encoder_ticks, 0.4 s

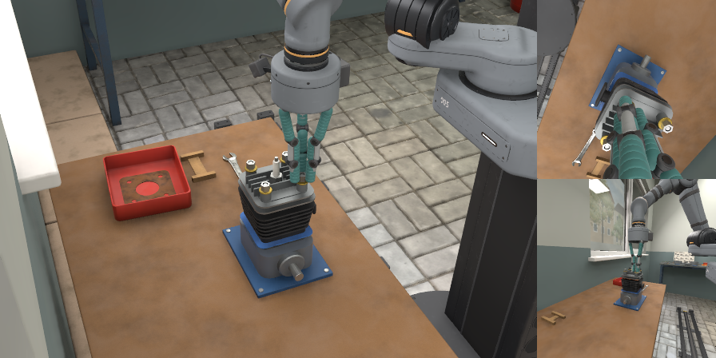R joints 36 -63 19 112 -16 58 -149, 478 52 196, 0 0 -100, 34 94 0, 13. Torso joints 777. Base. Camera 863 844 852, -30 -74 -61, -92 38 0
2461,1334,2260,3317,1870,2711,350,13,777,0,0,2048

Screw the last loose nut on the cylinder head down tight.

2460,1336,2260,3318,1870,2711,373,0,777,0,0,2048
